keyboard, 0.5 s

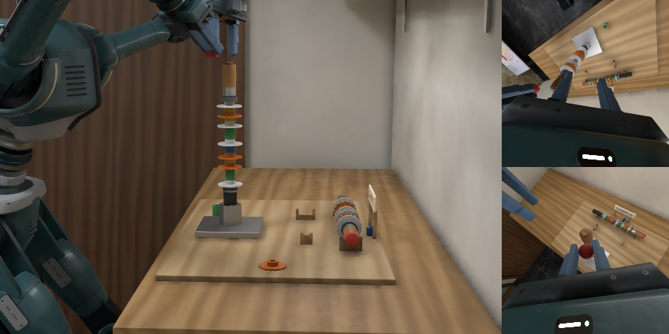R -83 33 1610, 53 71 47, 67 0 -74, 27. L -62 37 1777, 3 93 -36, 70 23 67, 46. Base. Camera 453, 0 18 98, 100 0 0

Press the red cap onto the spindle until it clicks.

R> d19 f1 w17 e1 x27
